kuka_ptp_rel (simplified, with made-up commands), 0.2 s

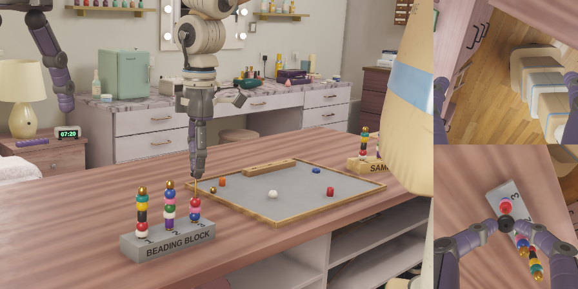R joints 100 7 -118 77 -66 15 39, 439 -144 135, 0 0 -100, -53 85 0, 17, tips 0 -17 145, 0 17 147. L joints 124 23 -122 78 -80 34 -131, 454 282 307, 0 0 -100, 0 -100 0, 126, tips 0 75 146, 0 -74 147. Torso joints 630. Base. Camera 95 687 410, 34 -91 -25, -93 -36 4

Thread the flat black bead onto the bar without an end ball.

R: PTP_REL {A1 -0.51, A2 -0.23, A3 -0.21, A4 -0.55, A5 0.29, A6 -0.20, A7 -0.21}
R: GRIP(2.1)
